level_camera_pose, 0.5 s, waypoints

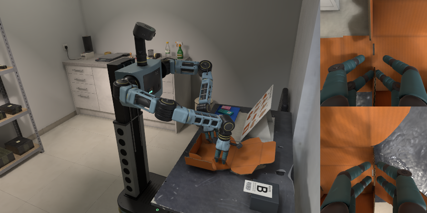R 268 778 1000, -7 100 3, -44 -1 -90, 11, tips 18 -13 131, 19 14 131, -19 14 131, -19 -12 131. L 283 818 1246, 28 95 -15, -46 0 -89, 37, tips 18 27 131, 19 -26 131, -19 -5 128, -19 9 130. Base. Camera 856, -3 41 91, 100 7 0
R567695500493600503456499410011t500500500i500500500m500500500r500500500 L571704562528595485454500411037t500500500i500500500m500500500r500500500 B500500500

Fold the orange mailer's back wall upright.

R567697500493600503456499410000t500509500i500491500m500491500r500506500 L571705562528595485454500411037m500512494r500484492
